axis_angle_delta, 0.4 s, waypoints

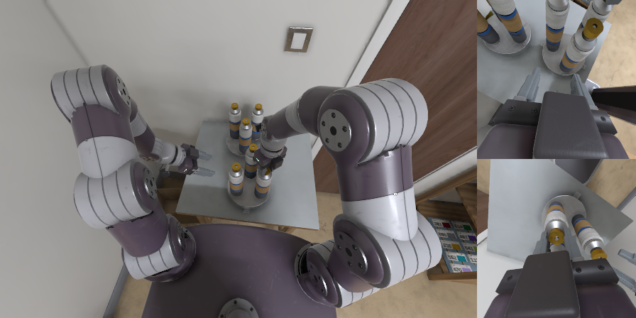R 363 -49 239, 0 0 -100, -62 78 0, 31. L 377 164 207, 24 -66 -71, -94 -34 -1, 62. Base. Camera 12 9 839, 54 6 -84, 12 -99 0

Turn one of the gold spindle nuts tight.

right position: 0.0 0.0 0.0; rotation: -0.03 0.00 1.00 17.2; gripper: 4.4
left position: 0.0 0.0 0.0; rotation: 1.00 -0.05 -0.04 0.1
base: 0.0 0.0 0.0
